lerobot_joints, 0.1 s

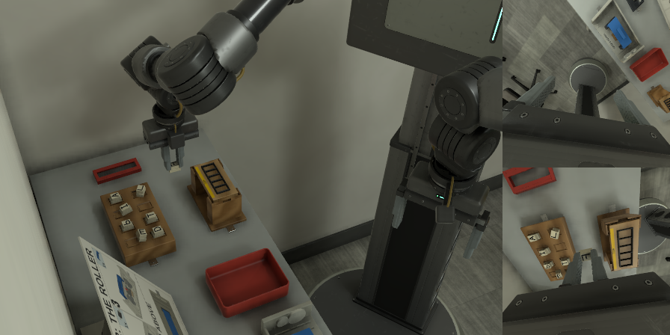R joints 73 3 123 110 65 -27 -79, 298 -481 924, 1 0 -100, -84 55 0, 18. L joints 99 14 -108 130 -72 -3 -156, 371 112 1120, 0 0 -100, 0 -100 0, 110. Torso joints 945. Base. Camera 1111 214 1905, -62 -38 -68, -53 85 2
{"right_j1.pos": 72.7, "right_j2.pos": 3.1, "right_j3.pos": 123.1, "right_j4.pos": 110.3, "right_j5.pos": 65.4, "right_j6.pos": -27.3, "right_j7.pos": -79.3, "right_grip.pos": 16, "left_j1.pos": 98.8, "left_j2.pos": 13.9, "left_j3.pos": -108.0, "left_j4.pos": 130.1, "left_j5.pos": -72.3, "left_j6.pos": -3.5, "left_j7.pos": -155.6, "left_grip.pos": 100, "t1.pos": 944.9, "forward.pos": 0.0, "left.pos": 0.0, "turn_left.pos": 0.0}

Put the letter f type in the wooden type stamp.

{"right_j1.pos": 70.2, "right_j2.pos": 3.1, "right_j3.pos": 125.8, "right_j4.pos": 118.7, "right_j5.pos": 68.4, "right_j6.pos": -33.6, "right_j7.pos": -88.3, "right_grip.pos": 0, "left_j1.pos": 98.8, "left_j2.pos": 14.0, "left_j3.pos": -108.0, "left_j4.pos": 130.2, "left_j5.pos": -72.3, "left_j6.pos": -3.5, "left_j7.pos": -155.7, "left_grip.pos": 100, "t1.pos": 945.0, "forward.pos": -0.2, "left.pos": 0.0, "turn_left.pos": 0.0}
